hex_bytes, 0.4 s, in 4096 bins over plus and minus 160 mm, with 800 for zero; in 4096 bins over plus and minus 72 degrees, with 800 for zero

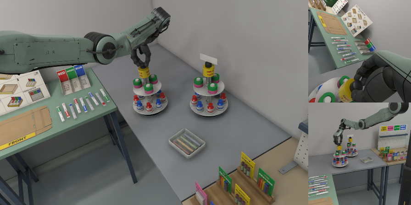R -143 602 1090, 0 100 0, -87 0 50, 22, tips 20 36 148, 31 78 150, 8 76 149, -13 52 68. Base. Camera 893, -9 62 78, 99 14 0

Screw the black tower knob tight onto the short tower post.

8028018037FB7FC9E7F047F377B84680682D81780A8408238007FF7F3800800800
